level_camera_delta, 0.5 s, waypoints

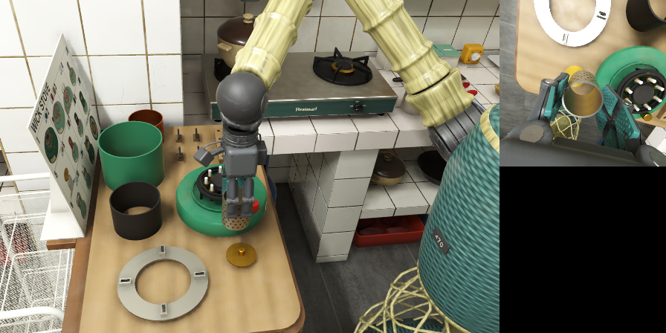R 12 634 676, 0 100 -1, -16 1 99, 54. Camera 800, 4 63 78, 100 -6 0

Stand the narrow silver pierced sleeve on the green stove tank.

R469473622501500500490
